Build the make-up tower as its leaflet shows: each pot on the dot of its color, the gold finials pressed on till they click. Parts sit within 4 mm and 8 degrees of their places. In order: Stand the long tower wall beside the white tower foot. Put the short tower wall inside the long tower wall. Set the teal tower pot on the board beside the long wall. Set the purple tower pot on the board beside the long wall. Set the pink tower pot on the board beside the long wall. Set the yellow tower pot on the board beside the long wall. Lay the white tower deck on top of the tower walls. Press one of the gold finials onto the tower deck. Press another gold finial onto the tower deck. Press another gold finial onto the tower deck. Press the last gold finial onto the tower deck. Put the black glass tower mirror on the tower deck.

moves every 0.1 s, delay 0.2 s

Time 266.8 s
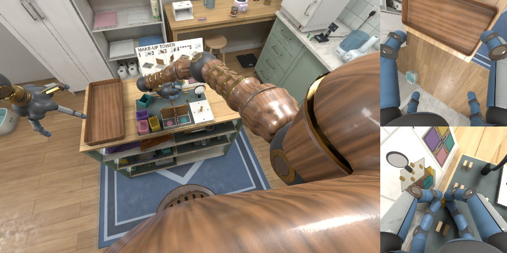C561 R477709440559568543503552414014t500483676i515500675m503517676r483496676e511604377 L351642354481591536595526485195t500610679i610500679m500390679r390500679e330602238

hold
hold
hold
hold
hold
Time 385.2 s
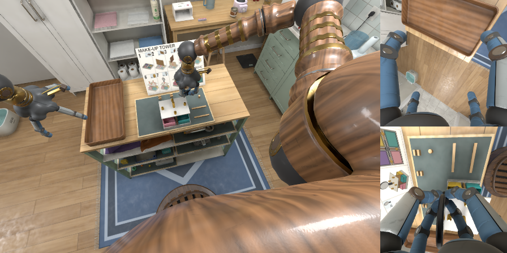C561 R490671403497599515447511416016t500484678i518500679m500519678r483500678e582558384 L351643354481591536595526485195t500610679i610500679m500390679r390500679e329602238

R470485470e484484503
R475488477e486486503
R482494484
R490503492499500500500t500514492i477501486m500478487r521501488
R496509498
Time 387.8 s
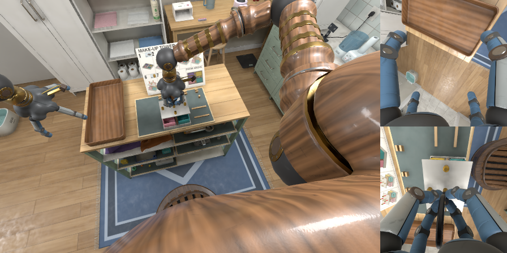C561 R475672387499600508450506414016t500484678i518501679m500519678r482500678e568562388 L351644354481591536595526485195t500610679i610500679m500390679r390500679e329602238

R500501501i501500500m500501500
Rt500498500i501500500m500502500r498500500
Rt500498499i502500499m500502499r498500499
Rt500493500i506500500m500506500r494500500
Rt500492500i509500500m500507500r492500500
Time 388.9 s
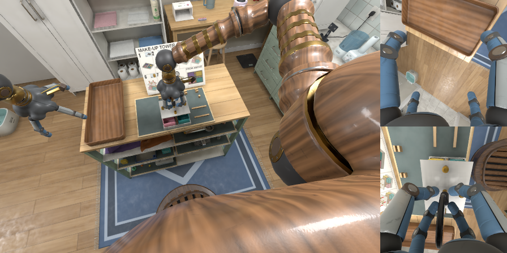C561 R475672387500600508450507414036t500473679i528500679m500528679r473500679e567560389 L351643354481591536595526485195t500610679i610500679m500390679r390500679e329601238

hold
R500491502
R500480502
R500475502
R500474502
R500473502
R500473502
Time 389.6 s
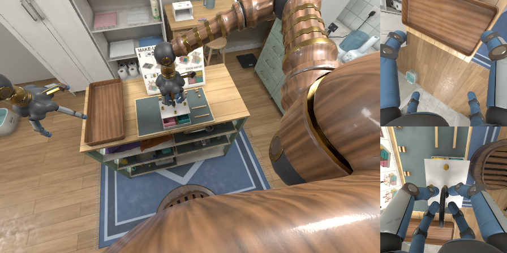C561 R475661387500600508450507414036t500473679i528500679m500528679r473500679e569554388 L351643354481591536595526485195t500610679i610500679m500390679r390500679e329601238

R499476502e509472494
R500479503t500497500i502500500m500502500r497500500
R502483506t500492500i508500500m500508500r492500500
R505486511t500487500i513500500m500513500r486500500
R511485520500500500500t500488500i512500500m500512500
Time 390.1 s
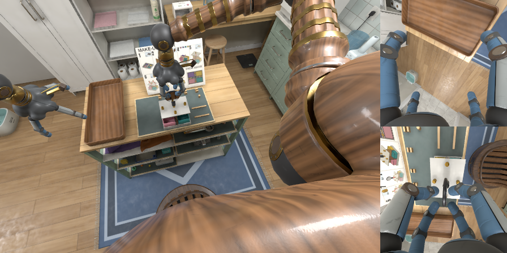C561 R476648388500600508450507414040t500470679i530500679m500530679r470500679e571545386 L351643354481591536595526485195t500610679i610500679m500390679r390500679e329601238

R517482530502500501500
R522485536507500502500t500497500e534476485
R525490540512500504500e536476482
R525497541515500505500e539482481
R525502541516500505500e539488481
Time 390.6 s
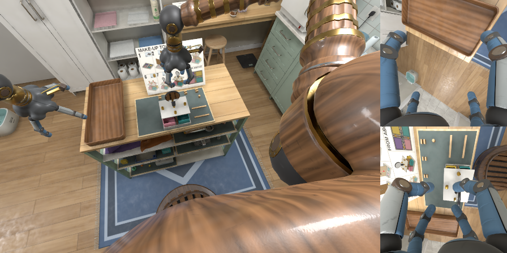C561 R485639403497598518449514415064t500458679i541500679m500542679r459500679e583539381 L351643354481591536595526485195t500610679i610500679m500390679r390500679e329601237

R525505541516500505500e538493481
R525506539514500504500e538497481
R520504532509500503500e531496483
R514503524
R507502513
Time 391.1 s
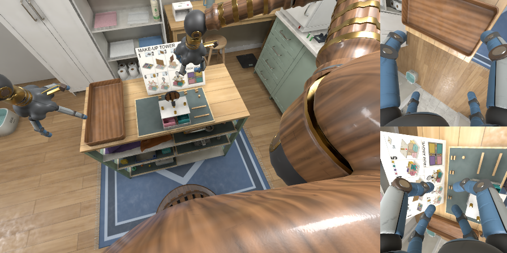C561 R498640424490590542448531420064t500458679i542500679m500542679r458500679e596540375 L351643354481591536595526485195t500610679i610500679m500390679r390500679e329601238

hold
R499501502
hold
hold
hold
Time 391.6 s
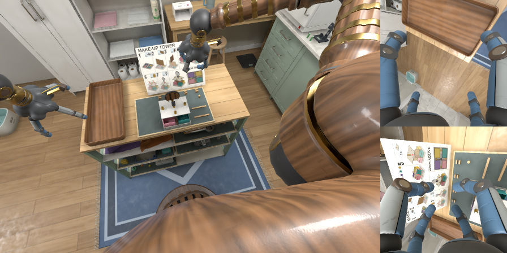C561 R500640427490590542448531421064t500458679i542500679m500542679r458500679e598541375 L351643354481591536595526485195t500610679i610500679m500390679r390500679e329601238

hold
hold
hold
hold
hold
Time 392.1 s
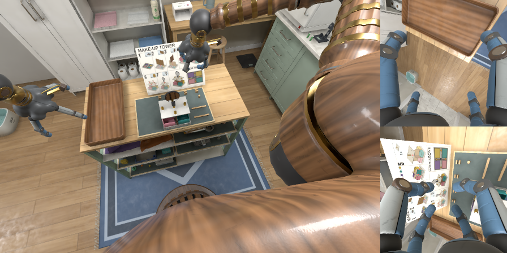C561 R500640427490590542448531421064t500458679i542500679m500542679r458500679e598541375 L351643354481591536595526485195t500610679i610500679m500390679r390500679e329601238

hold
hold
hold
hold
hold
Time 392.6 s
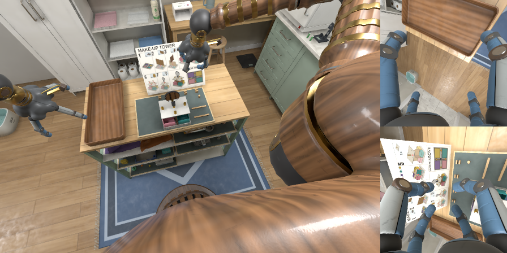C561 R500640427490590542448531421064t500458679i542500679m500542679r458500679e598541375 L351643354481591536595526485195t500610679i610500679m500390679r390500679e329601238

done
